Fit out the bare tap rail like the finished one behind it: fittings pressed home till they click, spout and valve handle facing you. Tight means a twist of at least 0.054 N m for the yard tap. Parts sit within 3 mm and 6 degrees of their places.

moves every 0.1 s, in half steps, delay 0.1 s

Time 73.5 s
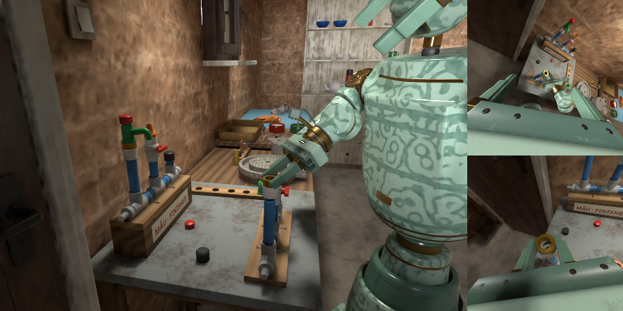C518 R517562400422557476471500596037e551567475 L547489362443573537514464592110e610503305

R502524501
R502534501
R502538501
R502532501
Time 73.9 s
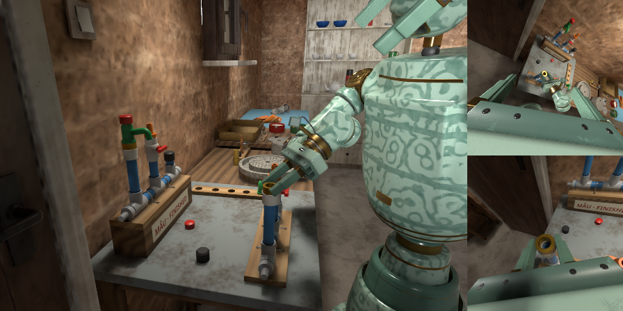C518 R517568400421557476471500596037e551568478 L547489362443573537514464592110e610503305

R500524500501500498500
R500522500
R500524500
R500524500
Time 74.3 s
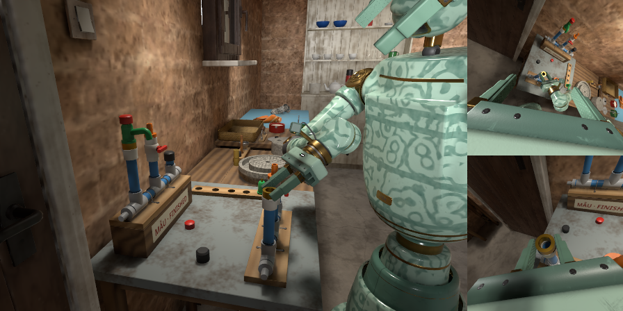C518 R517570400420555476471500596037e551568479 L547489362443573537514464592110e610503305

R500524500
R500526500
R500528500
R500520500
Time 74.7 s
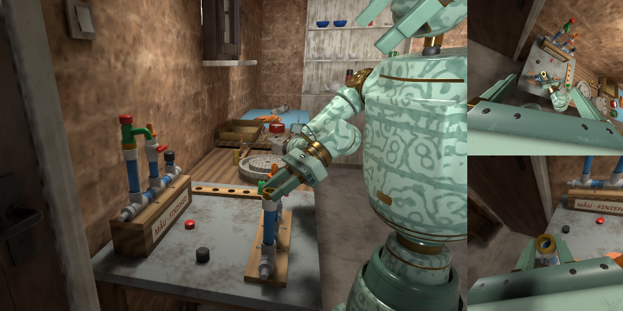C518 R517570400420554475471501596037e551568479 L547489362443573537514464592110e610503305

R500510500
R500504500
hold
hold
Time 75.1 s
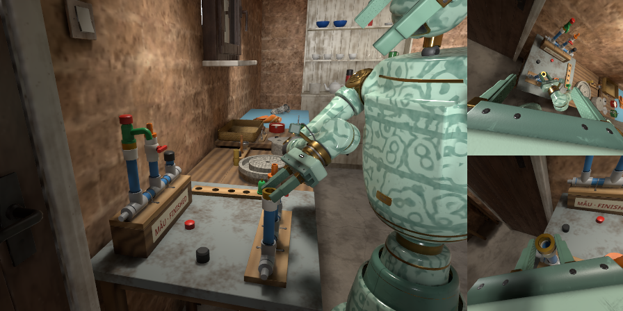C518 R517570400421557476471500596037e551568479 L547489362443573537514464592110e610503305

hold
R500500500
R500496500
hold
hold
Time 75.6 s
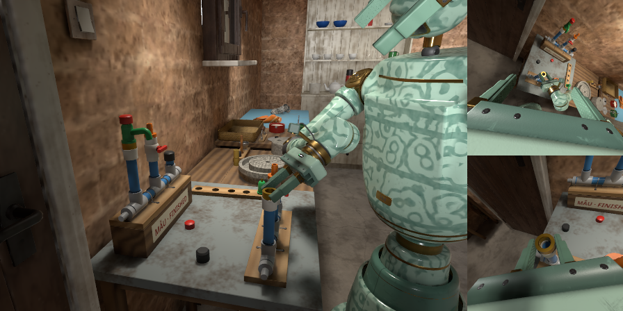C518 R517570400422558476471500596037e551568478 L547489362443573537514464592110e610503305

R502496501502500501521
hold
hold
hold
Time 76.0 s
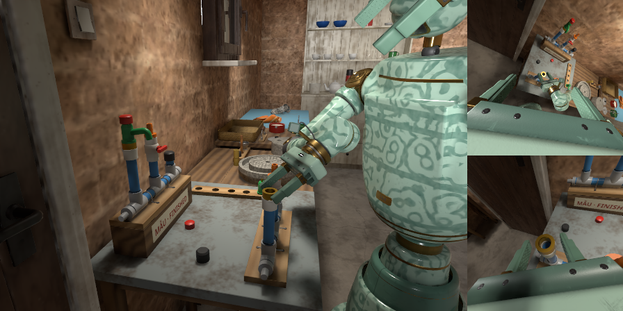C518 R517570400422558477471500596058e551568478 L547489362443573537514464592110e610503305

R502498501
R504488501
R505474504500498500500
R496464507501492498500
R482460512502484494500
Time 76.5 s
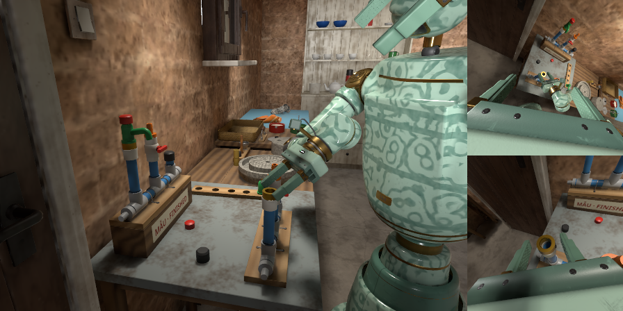C518 R518566400422558475469500595058e550567478 L547489361443573537514464592110e610503305

R457466521502476492500
R435476532503472490500
R423494539505472491500
R420516540504474493500
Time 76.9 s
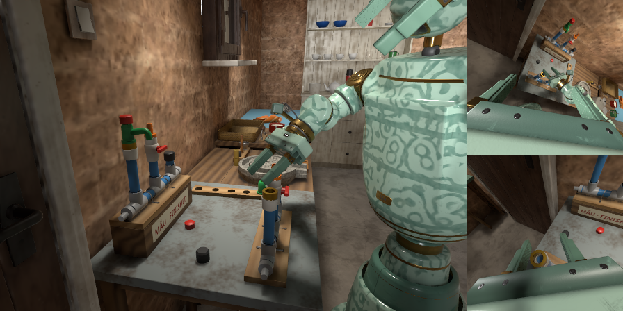C518 R507560406432563463453500588058e542558492 L547489362443573537514464592110e610503305

R422536541504478495500e495494569
R427552538504482495500e505506555
R435570532503484497500
R444580528501486496500
